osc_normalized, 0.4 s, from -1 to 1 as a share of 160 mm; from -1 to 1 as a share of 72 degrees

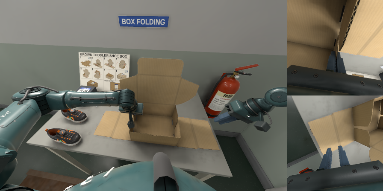R 439 -299 130, 13 43 -89, -1 90 43, 20. L 463 119 78, 41 0 -91, -1 100 0, 2. Base. Head 9 41. Camera 112 13 530, 74 11 -66, 15 -99 0

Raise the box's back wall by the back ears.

[-0.015, -0.273, -0.045, 0.088, 0.065, 0.026, 0.64, -0.011, -0.001, -0.007, 0.000, -0.021, 0.001, 1.00, 0.000, 0.000, 0.000, 0.000, 0.000]
